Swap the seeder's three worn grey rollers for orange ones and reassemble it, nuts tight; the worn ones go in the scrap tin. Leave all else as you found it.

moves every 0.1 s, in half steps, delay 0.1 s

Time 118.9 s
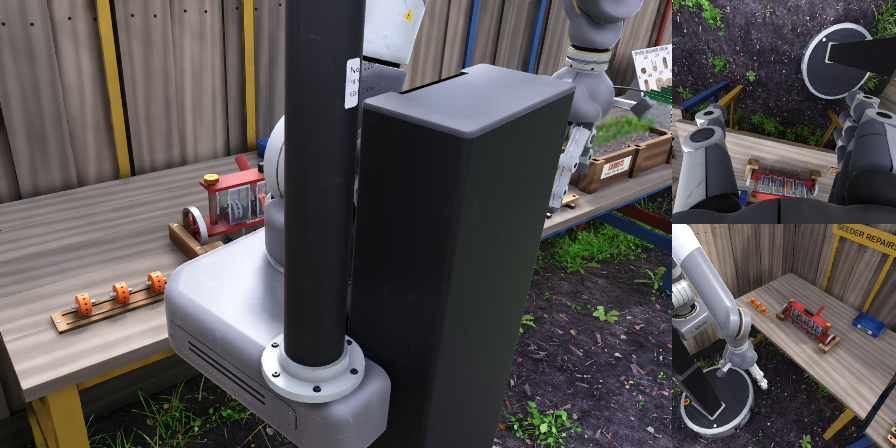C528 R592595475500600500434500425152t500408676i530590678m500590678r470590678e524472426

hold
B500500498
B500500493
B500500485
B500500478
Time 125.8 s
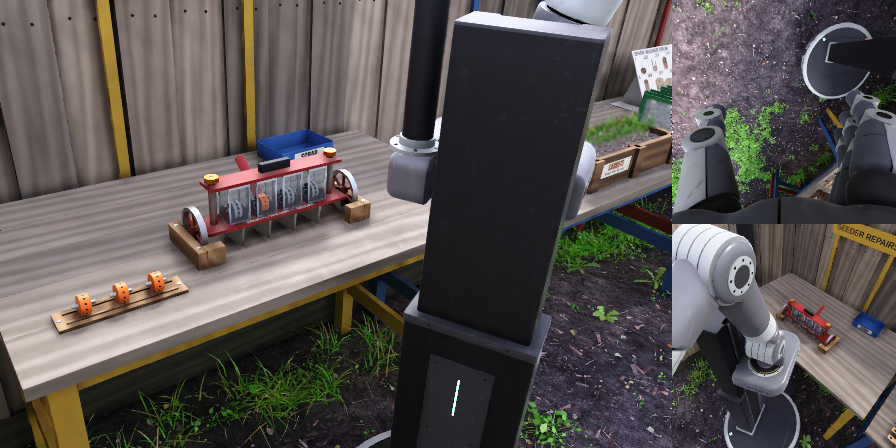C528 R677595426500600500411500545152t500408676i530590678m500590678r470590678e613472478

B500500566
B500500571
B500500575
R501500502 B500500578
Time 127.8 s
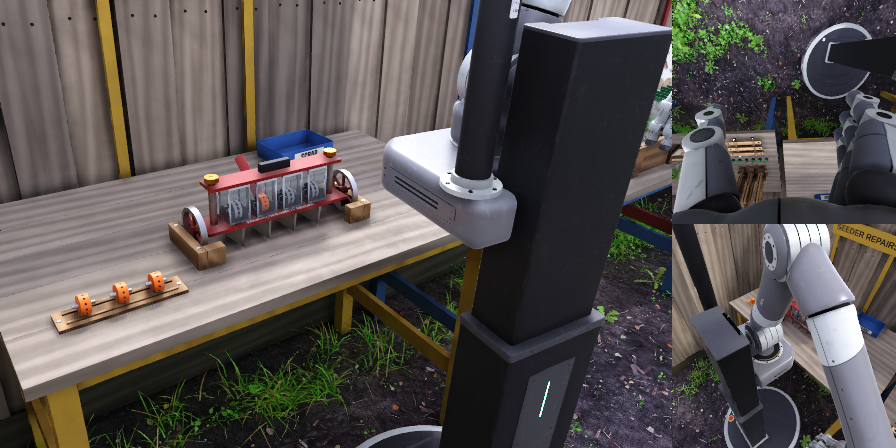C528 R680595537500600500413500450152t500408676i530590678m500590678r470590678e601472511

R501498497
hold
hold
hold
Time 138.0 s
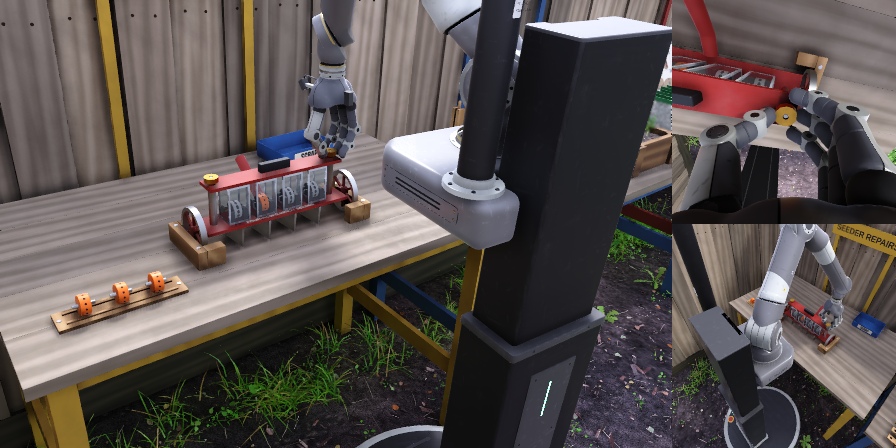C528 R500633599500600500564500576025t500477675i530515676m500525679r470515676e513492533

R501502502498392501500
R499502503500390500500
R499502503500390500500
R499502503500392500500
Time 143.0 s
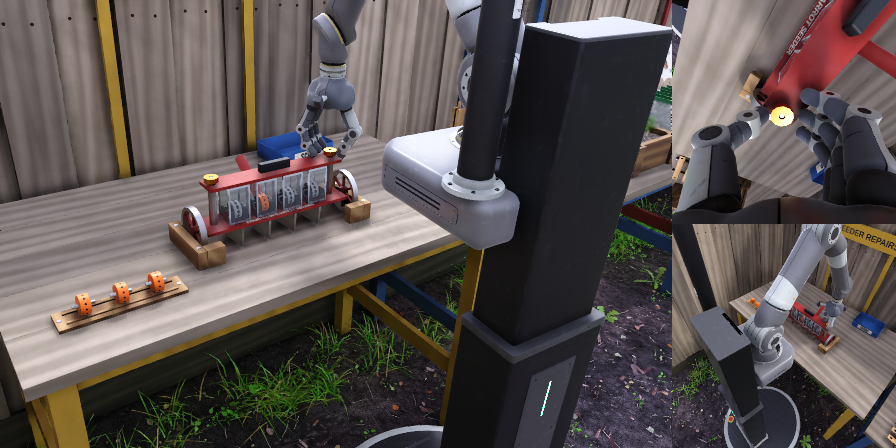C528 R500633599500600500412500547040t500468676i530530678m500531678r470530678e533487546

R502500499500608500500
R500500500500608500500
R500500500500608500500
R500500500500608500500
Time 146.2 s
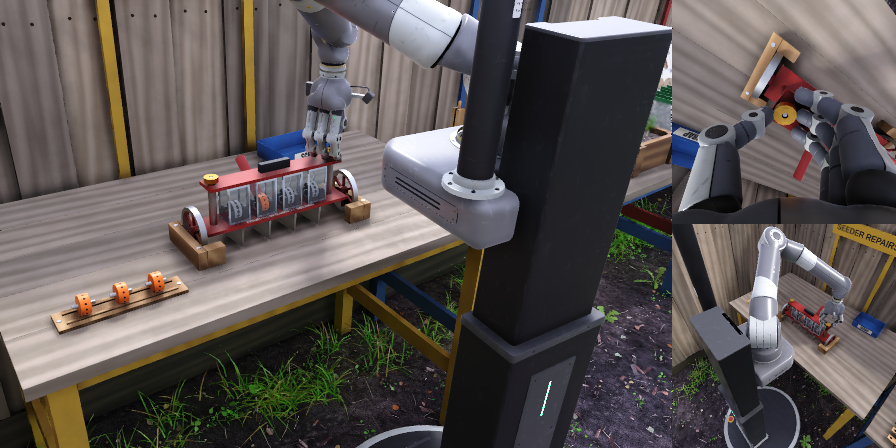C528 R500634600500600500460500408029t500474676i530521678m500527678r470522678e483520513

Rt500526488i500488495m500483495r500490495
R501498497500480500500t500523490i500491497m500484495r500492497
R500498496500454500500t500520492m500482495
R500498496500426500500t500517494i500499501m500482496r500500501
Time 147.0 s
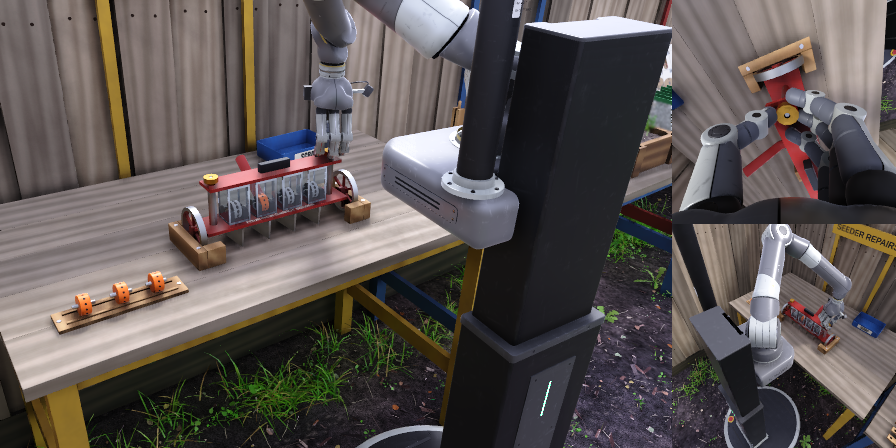C528 R500634600499600499531500405025t500479675i530511675m500528679r470514675e490510518

R503500498502390499500t500506498i500503501m500490497
R502500499502390499500t500506498i500503501m500490498r500502501
R503500501501390502500t500505498m500491498r500502500
R503500501501390502500r500502500
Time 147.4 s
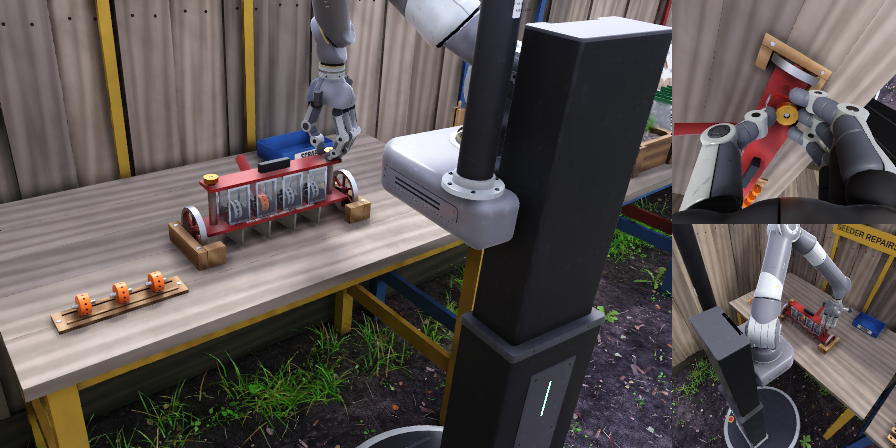C528 R500634599500600500591500459026t500479675i530515676m500528679r470517677e499500524

R503500501500388500500m500488497r500501500
R502498499500390500500t500506498i500499499
R500500500500392500500t500508498r500499500
R500500500500392500500m500489497
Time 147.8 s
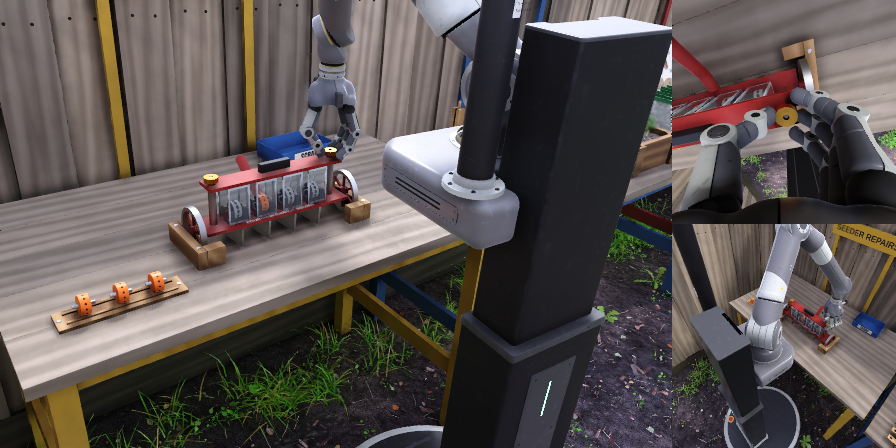C528 R500634599500600500592500540025t500478675i530516677m500526679r470519677e509494530

R501498502501392502500r500498500
R501500502501392502500r500499500
R501500502500390500500
R501500502500390500500t500506498i500501501m500491498r500501500
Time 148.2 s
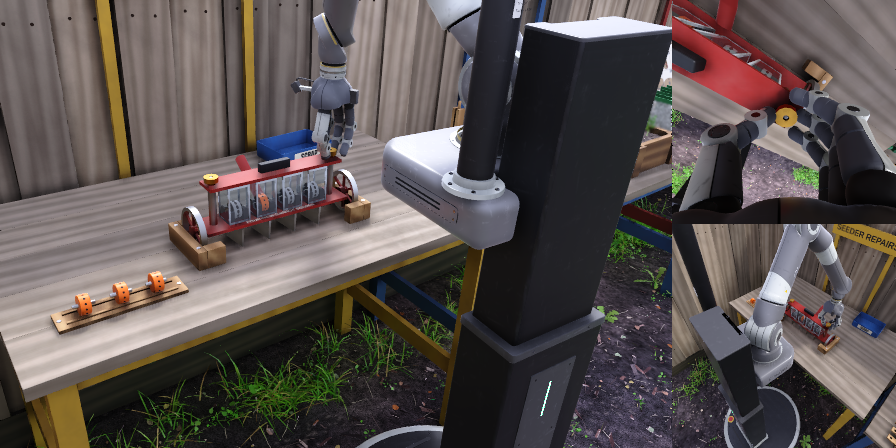C528 R500634598500600500532500595025t500478676i530515676m500526678r470517677e518490536

R502500503500392500500m500492498
R502500503500392500500t500505498i500501501
R499500503500392500500r500501500
R499500503500392500500e530498520
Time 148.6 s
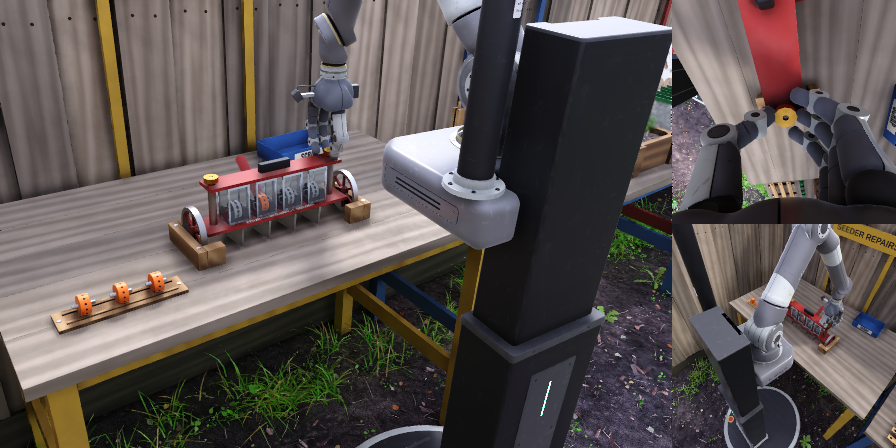C528 R501633598500600500452500588025t500477676i530516677m500525679r470518677e526488542

R499500503500392500500t500507498
R499500503500392500500t500508498m500492498
R498502504500392500500
R498502504500392500500
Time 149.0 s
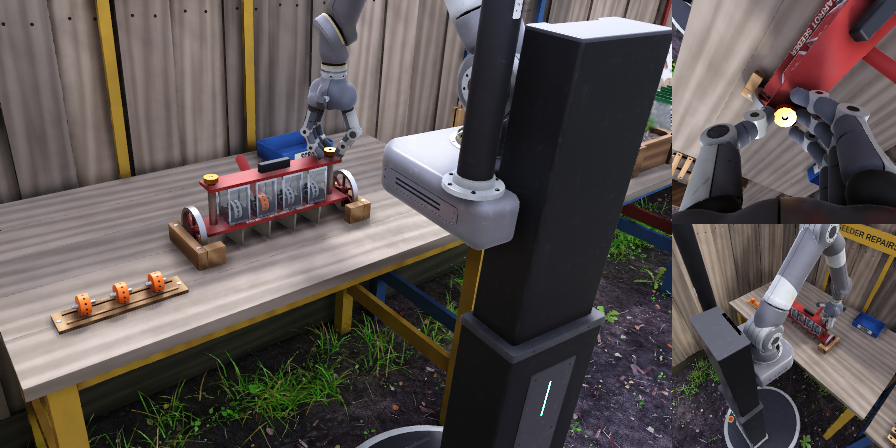C528 R501633599500600500403500524025t500476676i530517677m500525679r470519677e533487546

R498500504500390500500
R498502504498390501500m500493498
R497502502498392501500t500507498
R497502502500392500500
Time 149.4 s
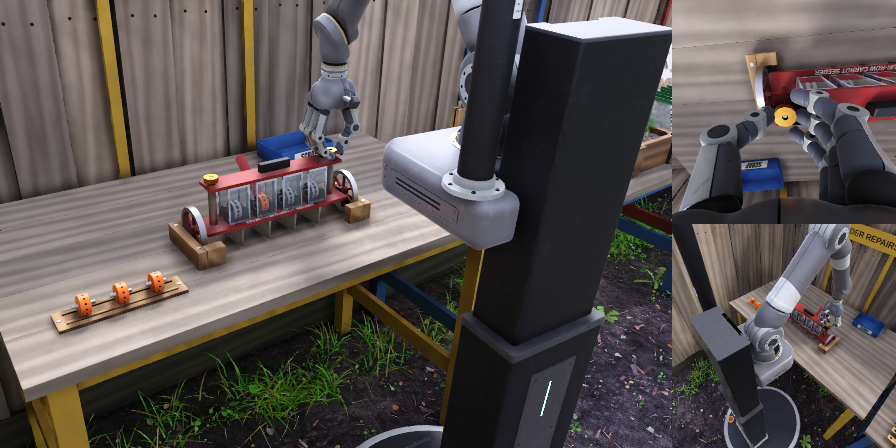C528 R501633599500600500417500444025t500477676i530517677m500525679r470519677e541487551

R496502500500392500500t500506498i500501500e524506518
R496502500500406500500t500505498m500493498
R496502500500424500500
R497502499500452500500
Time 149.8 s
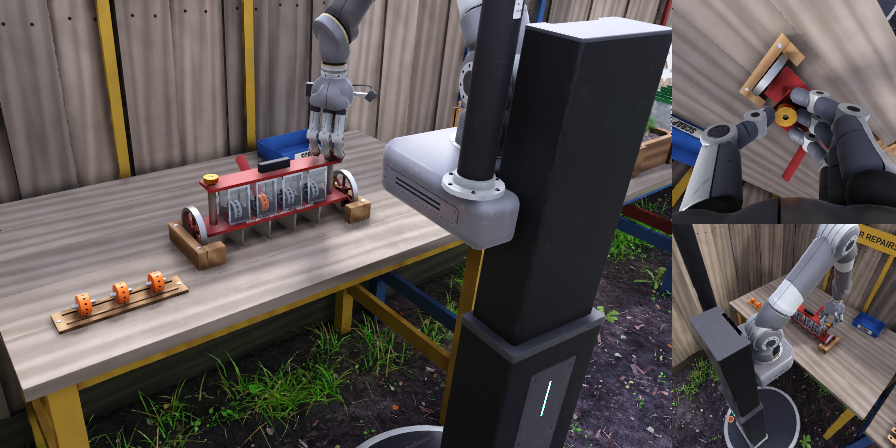C528 R501633599500600500481500402025t500477676i530517677m500526679r470519677e547489555

R497502499500480500500t500506498m500492498
Ri500499500m500491498
hold
hold
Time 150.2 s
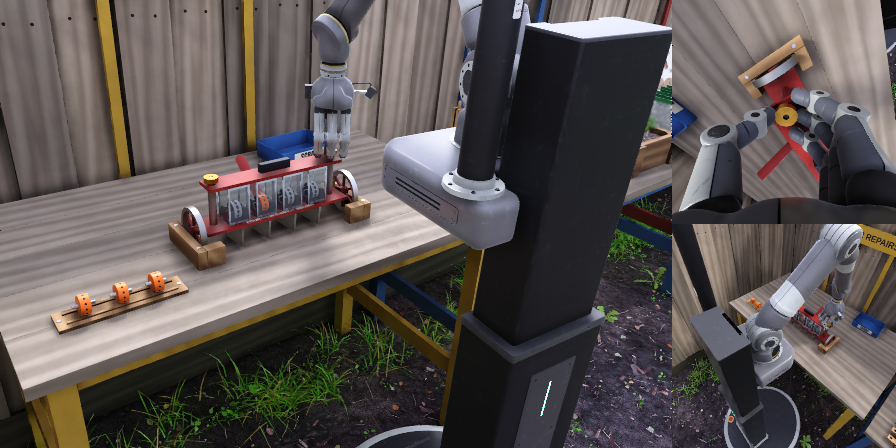C528 R501633600500600500504500400025t500477676i530517677m500526679r470519677e549489557

Rt500503499m500496499
Rt500499500i500501500m500501500
Rt500498500i500503500m500502500r500502500
Rt500497500i500504500m500503500r500504500
Rt500496500i500505500m500504500r500505500
Rt500492500i500510501m500505500r500508501
Ri500509501m500502499r500507501
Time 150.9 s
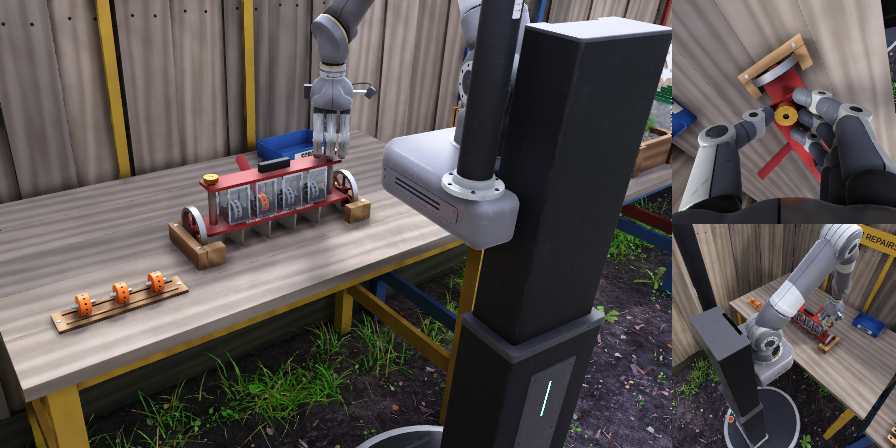C528 R500634600500600500503500400032t500474676i530520677m500529679r470522677e549489557

Ri500507501r500506501
Rm500499499
Ri500502500m500499500
R501500497500520500500
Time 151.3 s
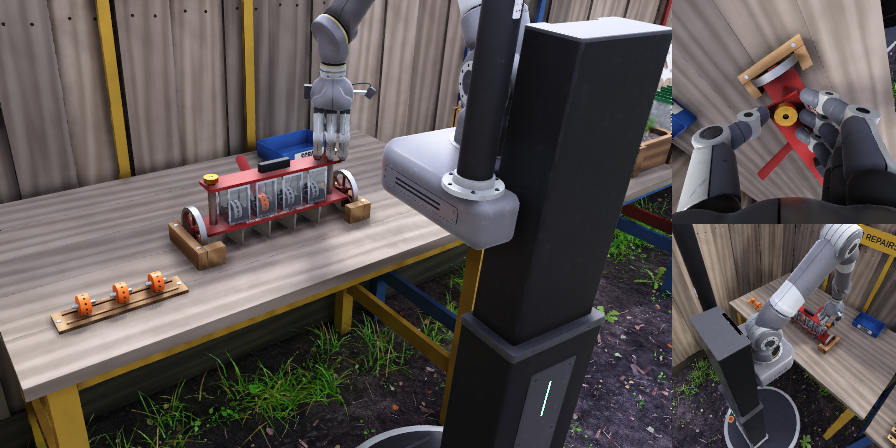C528 R500634599500600500503500400040t500468676i530529678m500531678r470529678e548489557

R501500497500548500500
R499498498500576500500
R499500498498596501500
R499500498498606501500
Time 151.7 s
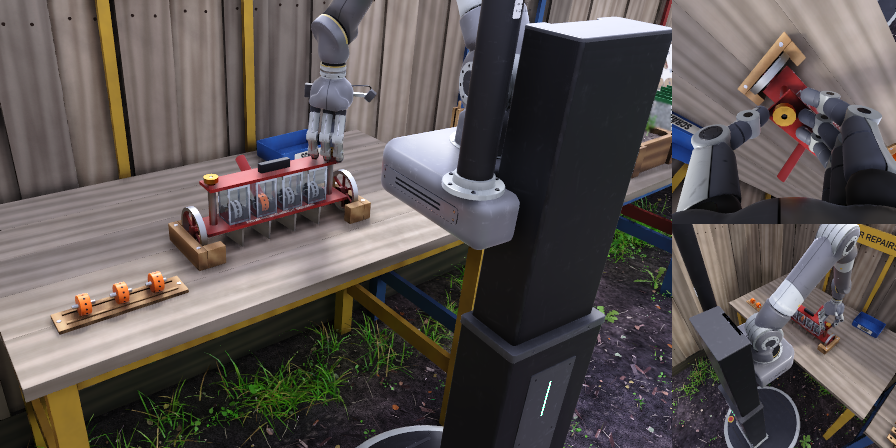C528 R500634599500600500470500405040t500468676i530530678m500531678r470530678e546488555

R500500500500608500500
R500498500500608500500
R500498500500608500500
R500500500500608500500e461498476
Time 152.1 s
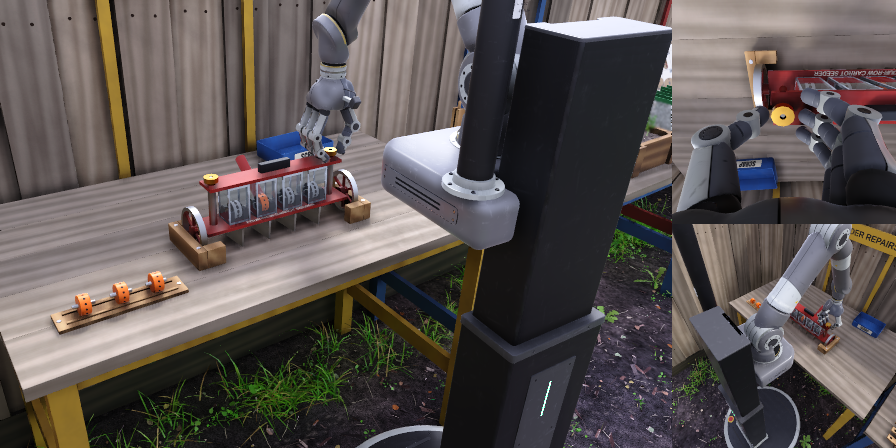C528 R500634599499600500410499457040t500468676i530530678m500531678r470530678e540488551

R500502500499608498500
R500500500499608498500
R500500500500608500500
R502500499500608500500
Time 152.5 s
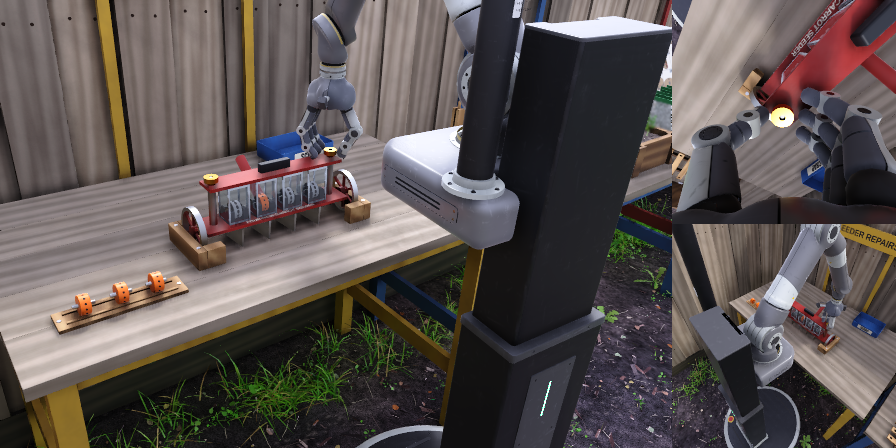C528 R500634599500600500407500537040t500468676i530530678m500531678r470530678e532487546

R502500499500608500500
R500500500500608500500
R500500500500608500500
R500500500500608500500
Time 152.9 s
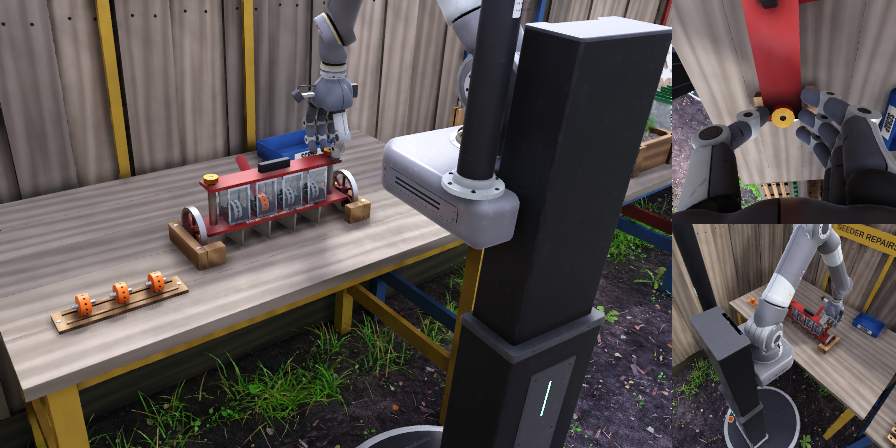C528 R500634599500600500465500594040t500468676i530530678m500531678r470530678e525488541

R500500500500608500500
R500500500500608500500
R500500500500608500500e457516469
R502500499500608500500
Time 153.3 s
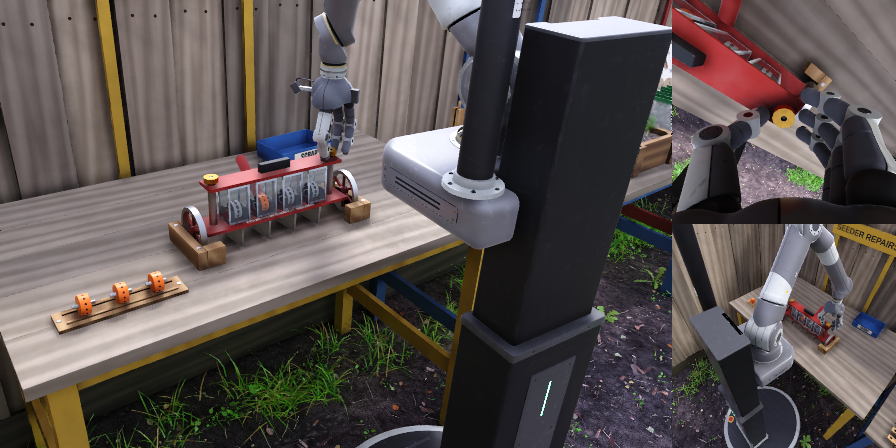C528 R500634599499600500546500589040t500468676i530530678m500531678r470530678e517490536

R499500498499608498500
R500500500499608498500
R500500500500608500500
R500500500500608500500
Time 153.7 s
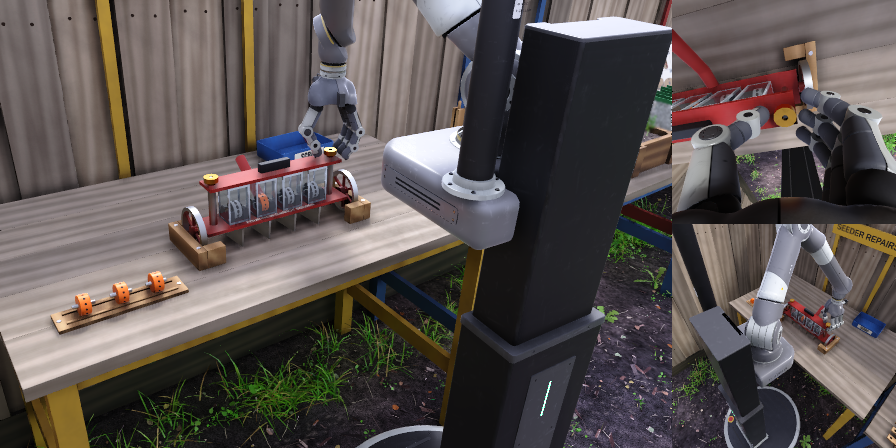C528 R500633599500600500597500526040t500468676i530530678m500531678r470530678e507495529

R502500499500606500500
R500502500500608500500
R500502500500608500500
R500500500499608498500
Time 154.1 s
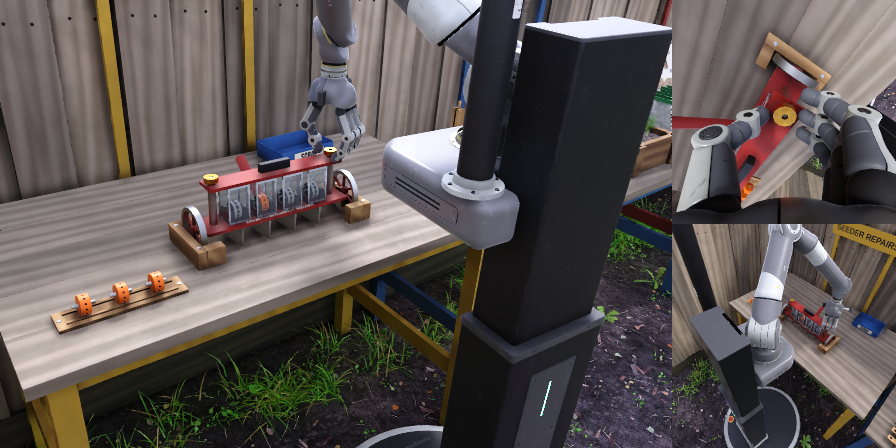C528 R500634599499600500585501447040t500468676i530530678m500531678r470530678e498501523

R500500500499608498500
R500500500500608500500
R500500500500608500500
R501500502500594500500
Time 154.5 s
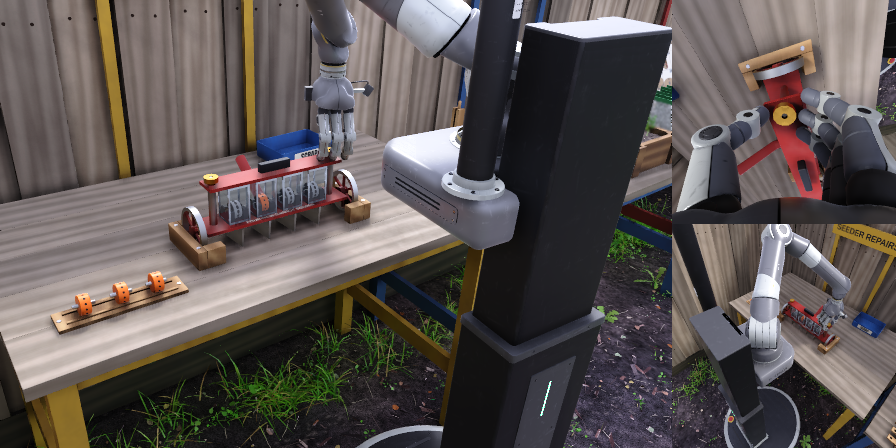C528 R500633599500600500518500402040t500468676i530530678m500531678r470530678e489511517

R501502502500576500500
R501502502500548500500
R501500502500518500500
hold
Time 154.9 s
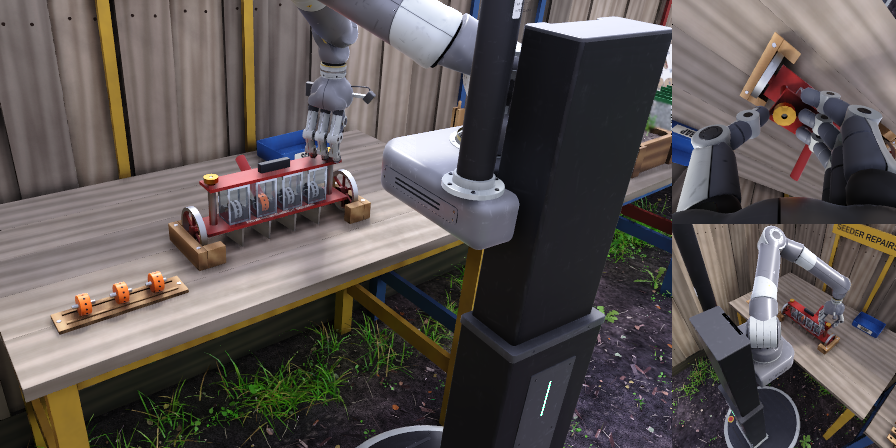C528 R500634599500600500461500408040t500468676i530530678m500531678r470530678e483519513

hold
Rt500501500i500498500m500498500r500499500
Rt500505500i500495500m500495500r500491500
Rm500495500
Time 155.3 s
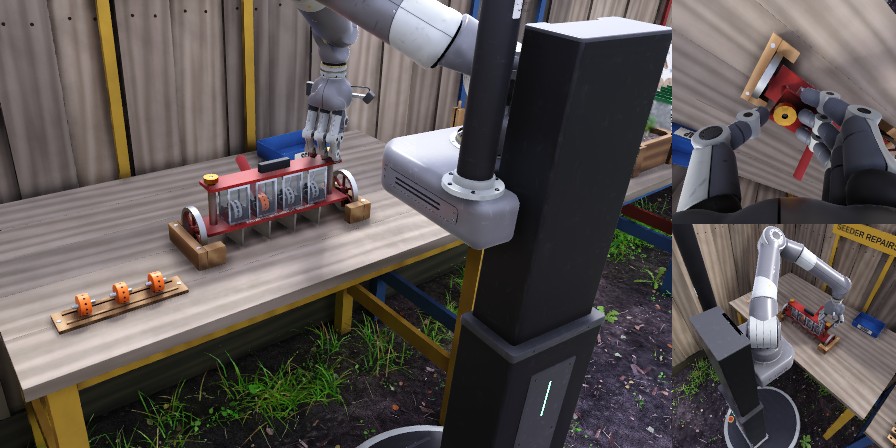C528 R500634599500600500460500408038t500468676i530529678m500530678r470529678e483519513

Rt500505500i500495500m500495500r500496500
Rt500505500i500495500m500499500r500497500
Rt500505500i500495500
Rt500501500i500499500m500498500r500499500
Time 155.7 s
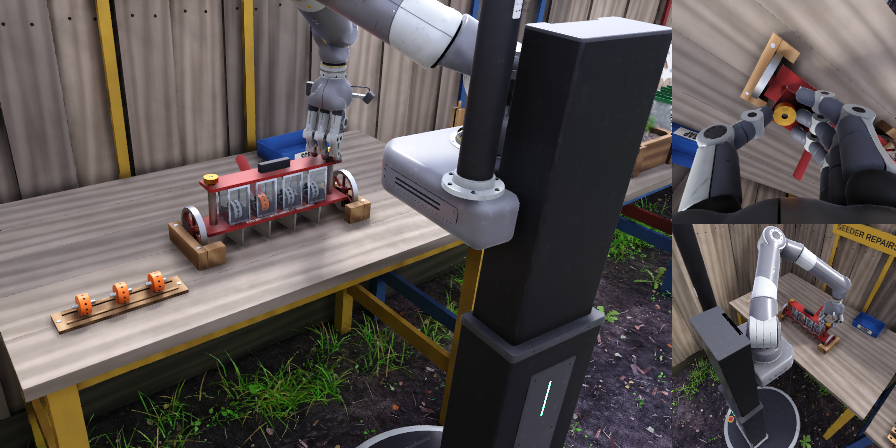C528 R500633599500600500460500408030t500474676i530523678m500526678r470522678e483519513

Rt500511496i500495498m500491498r500495498
Rt500520492i500491497m500486496r500490497
R500500500500480500500t500520492i500491497r500491497
R499500498500452500500t500521492i500492498m500484495r500492498
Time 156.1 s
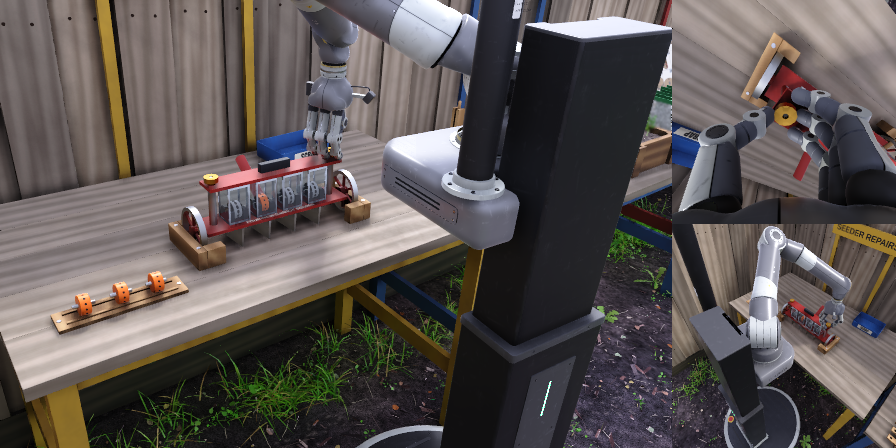C528 R501634600500600500462500407026t500477675i530516676m500526678r470515676e483519513

R500500496500426500500t500518493i500496499
R500498496500404500500t500515494i500499500m500485496r500499500
R500498496500392500500t500512496i500502501m500487497r500502501
R502500496500390500500t500510497i500504501m500488497r500504501
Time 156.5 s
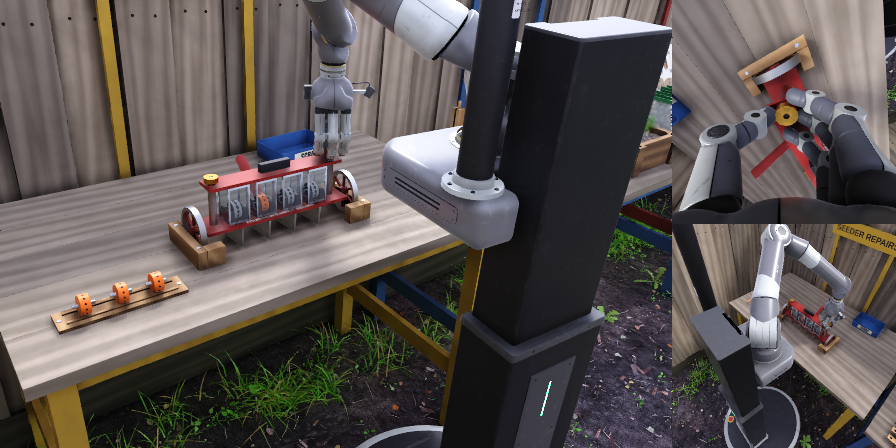C528 R500634600500600500521500402026t500478675i530511675m500527679r470510675e488512517

R502500496502390499500t500508498i500504502m500489498r500504502
R501500497502390499500t500507498i500504502m500490498r500504502
R502500499500390500500t500506498i500503501
R502500499501390502500t500505498m500491497
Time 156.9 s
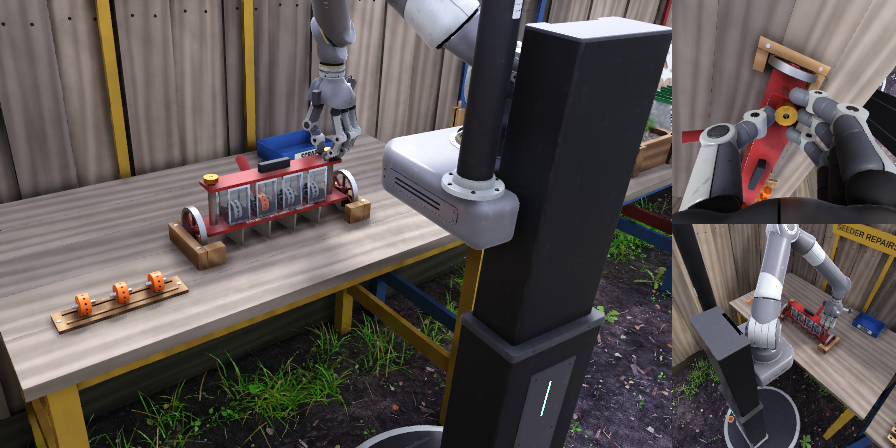C528 R500633599500600500587500450027t500477676i530516677m500527679r470515677e497502522

R502500499501390502500t500504499i500502500m500492498r500502500
R500500500500392500500
R501500502500392500500m500491498
R501500502500392500500t500506498m500490498
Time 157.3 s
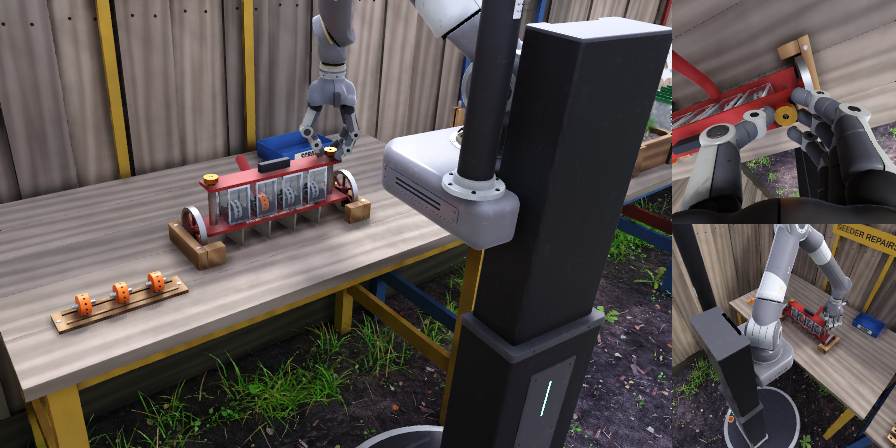C528 R500633598500600500595500530027t500476676i530518677m500527679r470517677e507495529

R500500500501392502500t500507498i500499500r500499500
R500500500500392500500
R502500499500390500500t500507498
R500500500500390500500
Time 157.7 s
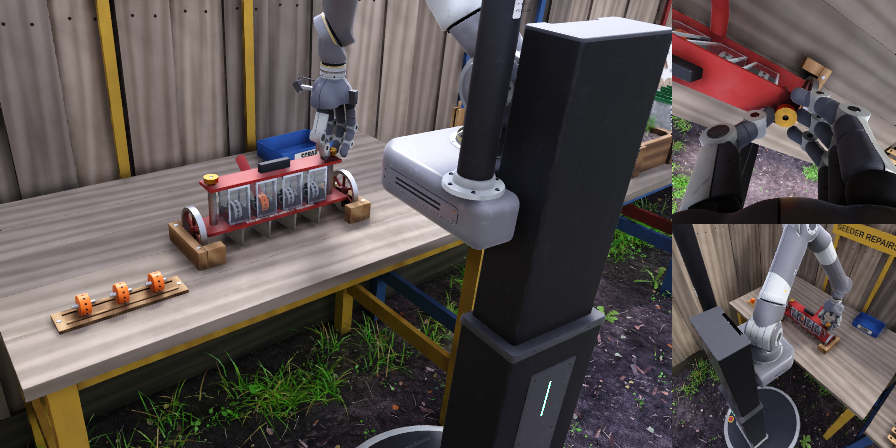C528 R500633598500600500542500591025t500477676i530517677m500525679r470516677e516490535

R500500500498392501500t500505498m500492498
R501500502498392501500t500505499i500501500e532494523
R501500502500392500500t500504499m500493498r500501500
R501500502500392500500m500493498
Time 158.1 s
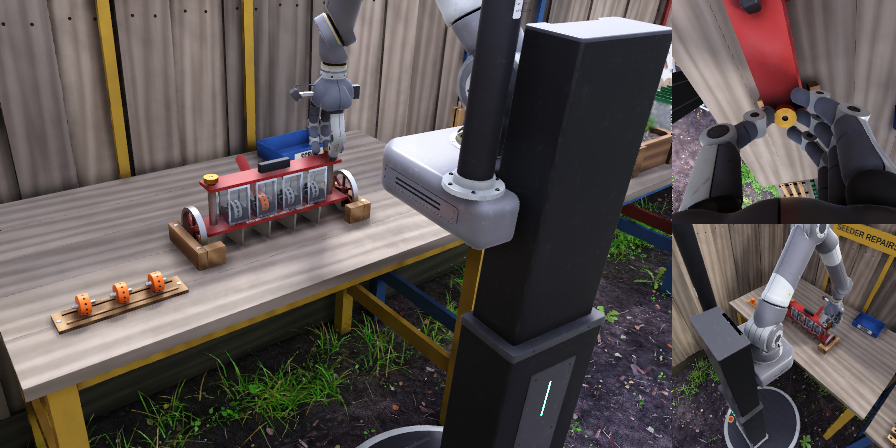C528 R501633598500600500461500592025t500476676i530517677m500525679r470516677e524488540

R501500502500392500500
R501500502500392500500
R501500502500392500500
R499500503500392500500
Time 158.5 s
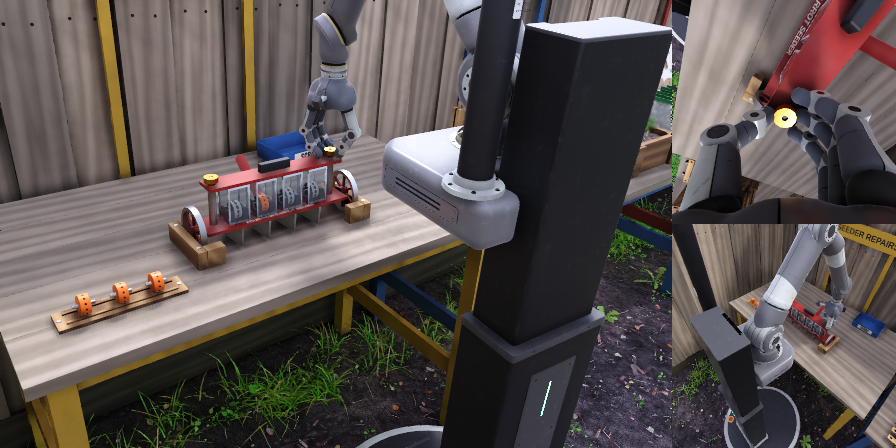C528 R501633598500600500406500534025t500476676i530518677m500525679r470517677e532487545

R499500503500392500500
R499502503500392500500
R498502504500390500500
R497500502500390500500
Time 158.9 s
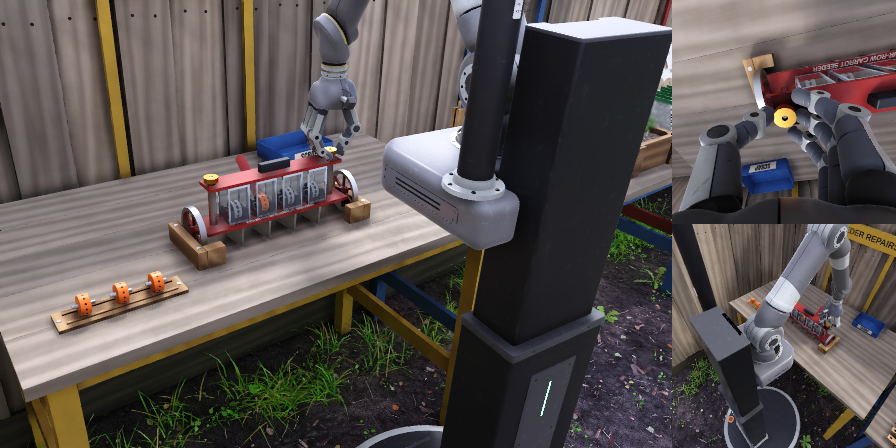C528 R501633599500600500412500453025t500476676i530518677m500525679r470517677e539487550

R498500501500392500500
R498502501500394500500
R497502499498404501500
R497500499498422501500e517506513
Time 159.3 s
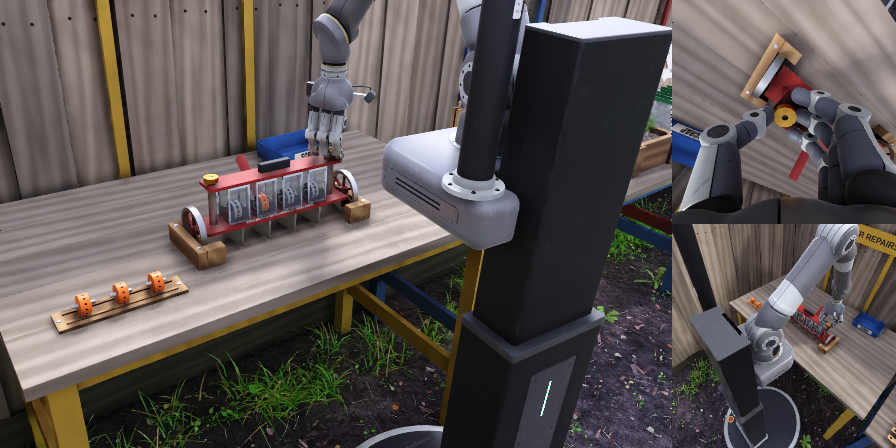C528 R501633599500600500473500404026t500476676i530518677m500525679r470517677e546488554

R497500499500452500500
hold
R499502498500498500500
hold
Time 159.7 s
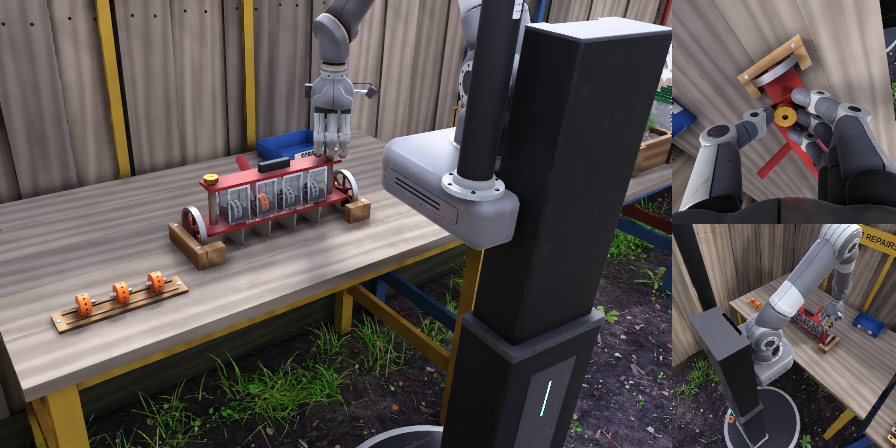C528 R501633599500600500503500400026t500476676i530518677m500525679r470517677e549489556

hold
Rt500502499m500497499
Rt500499500m500501500
Rt500498500i500502500m500502500r500502500
Rt500497500i500504500m500503500r500504500
Rt500496500i500505500m500504500r500505500
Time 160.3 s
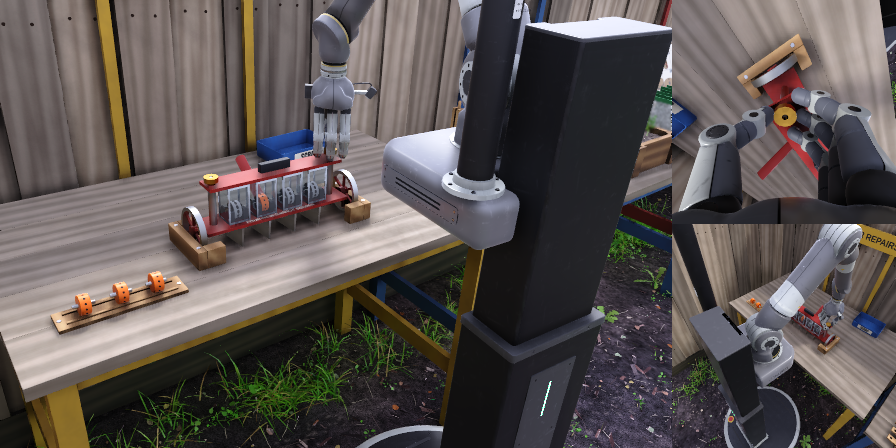C528 R500633599499600500503500400028t500475676i530518677m500526679r470517677e549489556

Rt500493500i500509501m500506500r500510501
Ri500508501m500503500r500509501
Ri500507501r500507501
Rm500499499r500504500
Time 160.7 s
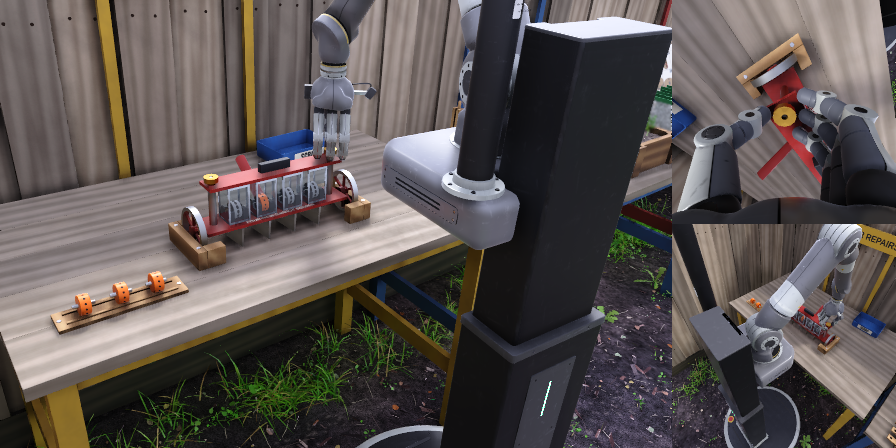C528 R500633599500600500503500400039t500469676i530527678m500531679r470526678e548489556

hold
R500500500500520500500
R500500500500548500500
R499500498500574500500
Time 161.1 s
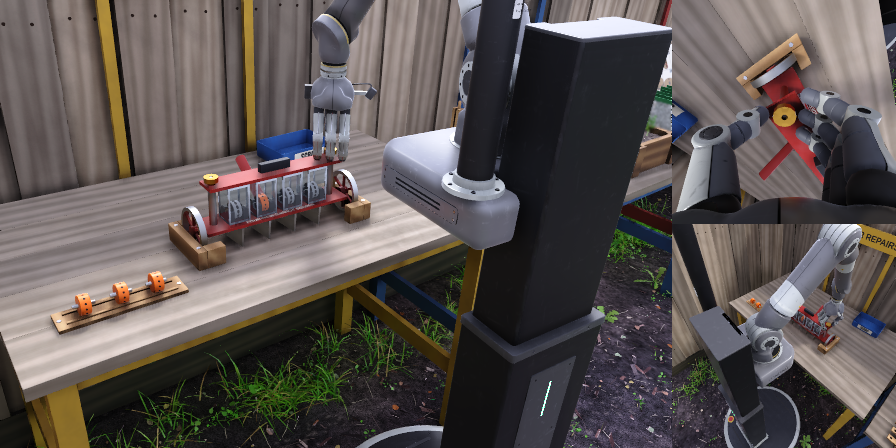C528 R500634599500600500497500400040t500467676i530530678m500530678r470530678e548489556

R500498496500594500500
R501498497500606500500
R500500500500610500500
R498500501500608500500
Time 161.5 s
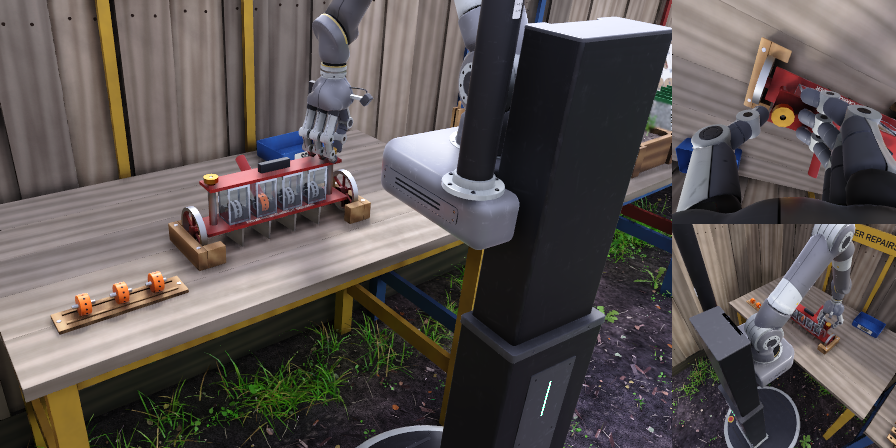C528 R501633599500600500435500424040t500467676i530530678m500530678r470530678e543488552

R498500501500608500500
R500500500498608501500
R502500499498608501500
R503500501499608498500
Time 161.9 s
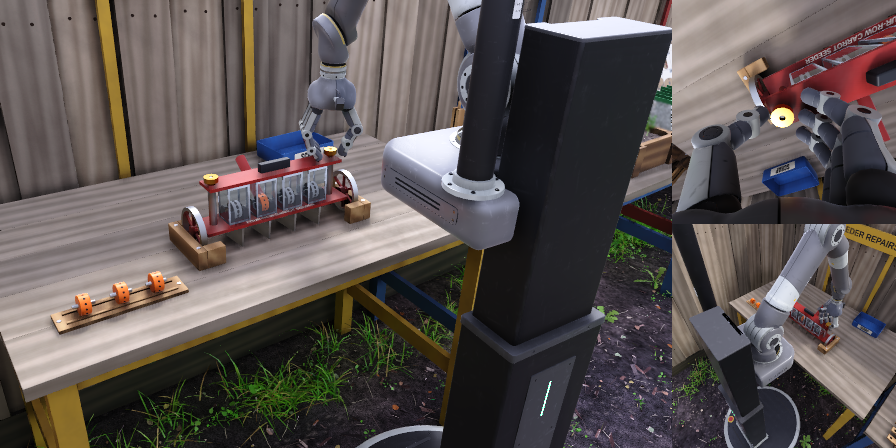C528 R500634599499600500400499497040t500467676i530530678m500530678r470530678e536487548

R500500500499608498500
R498500501500608500500
R500500500500608500500e462504473
R502500499500608500500
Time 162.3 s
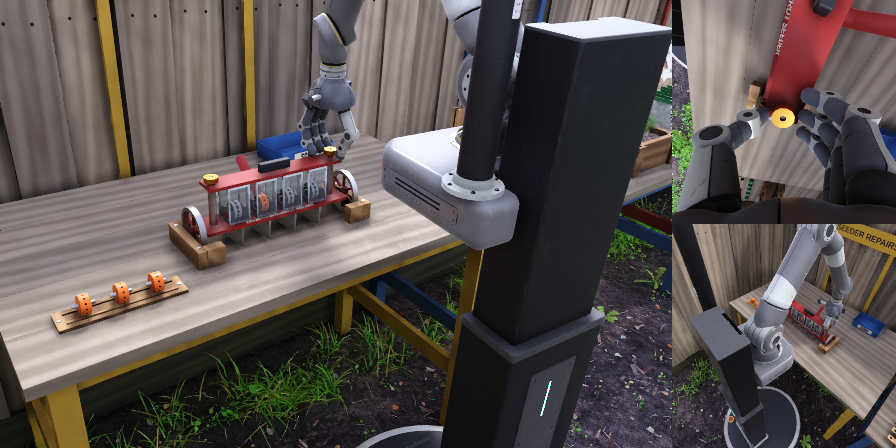C528 R500634599500600500430500572040t500467676i530530678m500530678r470530678e529488544

R499500498500608500500
R500500500500608500500
R501500502500608500500
R502500499500608500500
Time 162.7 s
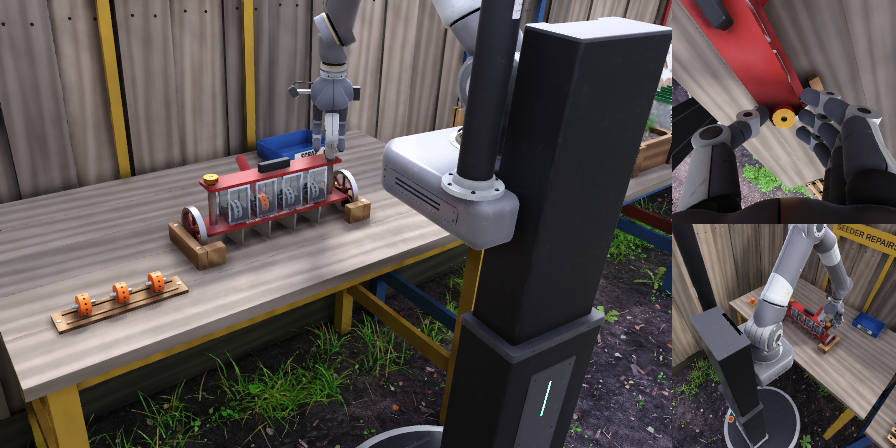C528 R500633599499600500506500600040t500467676i530530678m500530678r470530678e521489538

R499500498500608500500
R500500500500608500500
R500500500499608498500
R500500500499608498500
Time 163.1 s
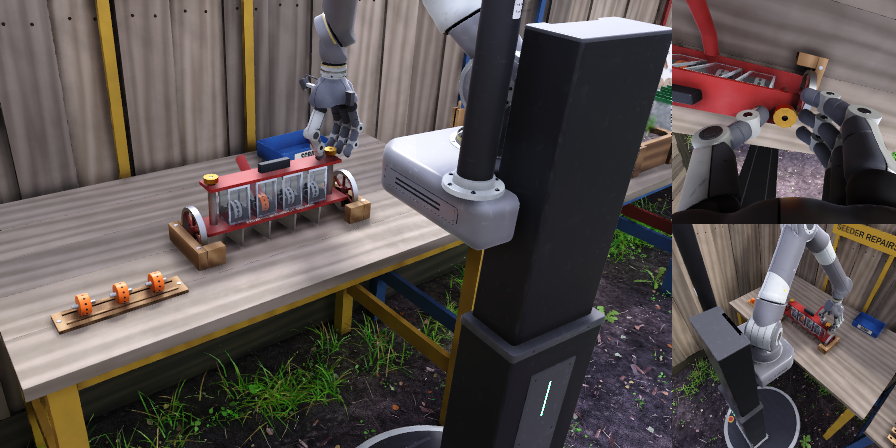C528 R500633599499600500578501563040t500467676i530530678m500530678r470530678e513492533

R500500500500606500500e454526467
R502500499500606500500
R502500499500608500500
R500500500500608500500
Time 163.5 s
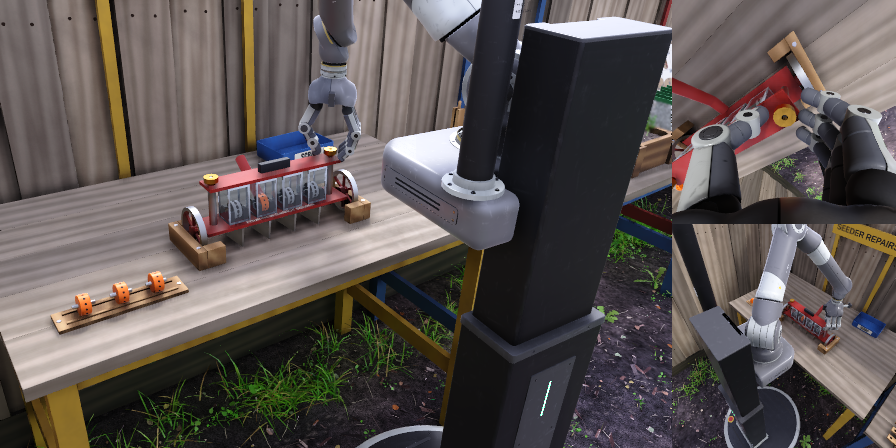C528 R501633599499600500599500485040t500467676i530530678m500530678r470530678e503498526

R500500500500608500500
R500502500499608498500
R500502500499608498500
R500500500500608500500
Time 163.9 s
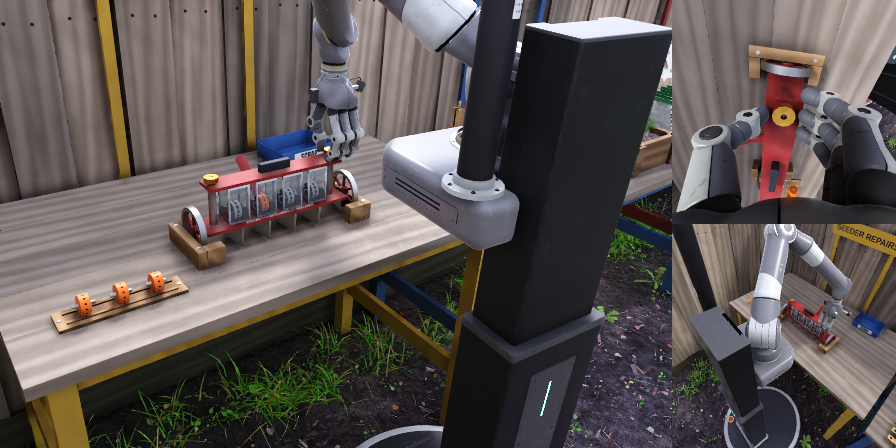C528 R501633599500600500556500417040t500467676i530530678m500530678r470530678e493506519

R501500502500608500500
R501500502500596500500
R499502503500576500500
R501502502500546500500
